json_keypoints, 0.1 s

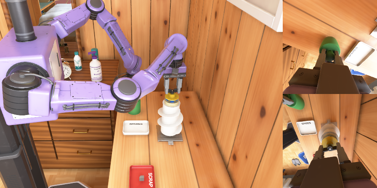R 594 -3 250, 0 0 -100, 100 -9 0, 43. L 455 218 89, 0 0 -100, 8 -100 0, 28. Camera 285 -879 795, 16 84 -52, 98 -19 0
{"right": {"points": [593.9, -3.0, 369.8, 563.0, -0.2, 249.7, 625.5, -6.0, 249.9]}, "left": {"points": [454.8, 218.6, 209.0, 457.0, 193.9, 89.1, 452.9, 242.2, 88.8]}}

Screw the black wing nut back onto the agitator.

{"right": {"points": [593.2, -2.4, 366.7, 574.8, 16.1, 246.6, 612.1, -21.4, 246.8]}, "left": {"points": [455.0, 218.7, 208.8, 456.0, 208.2, 88.9, 454.3, 228.1, 88.8]}}
